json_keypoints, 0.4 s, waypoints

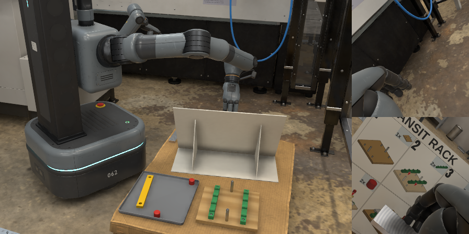R 449 -462 322, 1 3 -100, -78 -63 -3, 26, tips 16 24 124, 25 67 124, 6 66 125, -13 42 56. L 553 221 457, 0 0 -100, -100 0 0, 96, tips 17 13 122, 29 -106 123, 6 -107 125, -18 -107 121. Base. Camera -659 -1403 1000, 58 69 -43, 77 -64 1
{"right": {"points": [448.2, -465.9, 441.6, 467.2, -447.9, 322.3, 431.6, -476.6, 321.0], "thumb": [15.8, 24.4, 123.6], "index": [25.3, 67.1, 124.5], "middle": [5.6, 66.1, 124.7], "ring": [-13.5, 42.1, 56.3]}, "left": {"points": [553.3, 221.1, 576.8, 495.2, 221.1, 456.9, 611.2, 221.1, 456.8], "thumb": [16.9, 12.7, 122.0], "index": [29.1, -106.0, 123.5], "middle": [5.6, -106.9, 124.6], "ring": [-18.0, -107.0, 121.0]}, "base": [0.0, 0.0, 0.000]}

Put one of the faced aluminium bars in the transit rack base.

{"right": {"points": [404.3, -545.1, 565.7, 426.8, -525.4, 448.4, 403.9, -546.1, 444.7], "thumb": [20.8, 58.4, 111.5], "index": [23.9, 49.9, 118.7], "middle": [5.6, 49.1, 117.6], "ring": [-13.3, 41.7, 57.1]}, "left": {"points": [553.1, 221.1, 576.9, 495.1, 221.1, 456.9, 611.1, 221.1, 456.9]}}
